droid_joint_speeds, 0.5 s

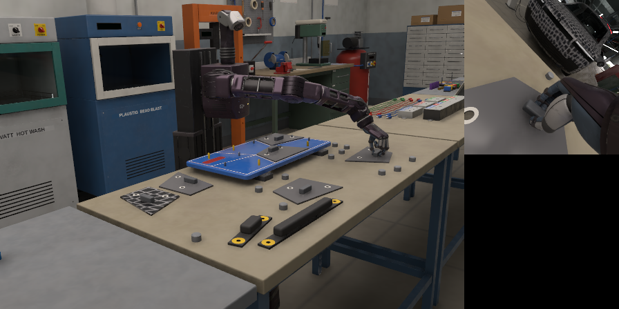R joints 90 -2 -118 46 72 -53 73, 674 24 18, 0 0 -100, 98 -18 0, 16, tips 13 19 104, 20 48 106, 5 48 106, -8 34 56, -18 33 50. Torso joints 627. Base. Camera 883 -1679 468, -43 87 -26, 90 43 -3

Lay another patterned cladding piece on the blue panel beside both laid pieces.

[0.00, 0.00, 0.00, 0.01, 0.00, 0.00, 0.00, 1.00, 0.002, 0.032, -0.007, -0.002, -0.010, -0.006, -0.002, -0.010, -0.008, 0.000, 0.000, -0.006, 0.001, 0.001, -0.003, 0.000, 0.000, 0.000, 0.000]
